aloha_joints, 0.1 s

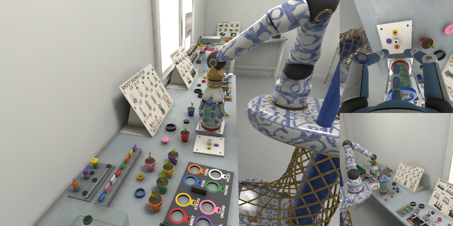R joints -93 42 -67 123 52 52 18, 352 239 156, 0 0 -100, 91 -41 0, 39, tips 0 -28 147, 24 14 147, -24 14 146. Torso joints 591. Base. Camera 164 996 602, 40 -78 -48, -89 -45 -2
[-1.616, 0.740, -1.169, 2.140, 0.914, 0.902, 0.309, 0.27, 0.000, -0.028, 0.147, 0.024, 0.014, 0.147, -0.024, 0.014, 0.146, 0.591, 0.000, 0.000, 0.000]

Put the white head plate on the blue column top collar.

[-1.563, 0.774, -1.090, 2.153, 0.981, 0.844, 0.263, 0.28, 0.000, -0.028, 0.147, 0.024, 0.014, 0.147, -0.025, 0.014, 0.146, 0.591, 0.000, 0.000, 0.000]
